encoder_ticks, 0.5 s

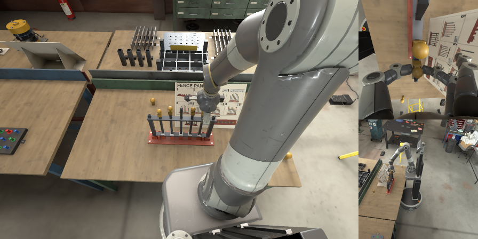R joints 28 10 21 137 -15 35 0, 429 -55 283, 7 0 -100, 98 -21 7, 19, tips 0 -25 158, 30 97 176, 0 17 160, -30 94 176. Torso joints 862. Base. Head -10 58. Camera 8 145 957, 52 -9 -85, -17 -98 0
2372,2160,2281,3604,1881,2446,2045,19,0,-25,158,30,97,176,0,17,160,-30,94,176,862,0,0,2048,1933,2709

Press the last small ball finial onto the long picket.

2373,2138,2283,3600,1890,2474,2041,38,0,-31,158,30,123,158,0,30,160,-30,122,159,862,0,0,2048,1933,2709
